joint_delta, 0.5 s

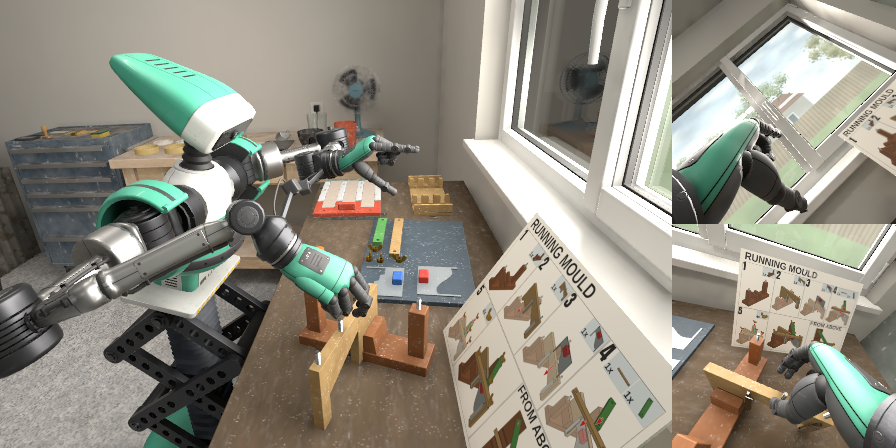R joints 110 95 -78 131 -96 67 -121, 461 -293 1016, 10 34 -93, 97 -24 1, 36, tips 15 21 124, 24 72 125, 6 72 126, -10 41 66, -22 39 60. L joints 108 37 -85 130 -1 -84 77, 541 1 1153, 90 -3 -43, -41 21 -89, 67, tips 15 8 124, 15 -104 124, 6 -44 75, -10 -40 67, -21 -39 60. Torso joints 181. Base. Camera 583 -863 1413, -20 89 -40, 98 19 -6

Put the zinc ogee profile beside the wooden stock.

R526486544450565537424500t500500500i500500500m501500500r500500501l500500500 L529556504491668628384471t500480501i500519501m500500500r500500500l500500500 T501 B500500500
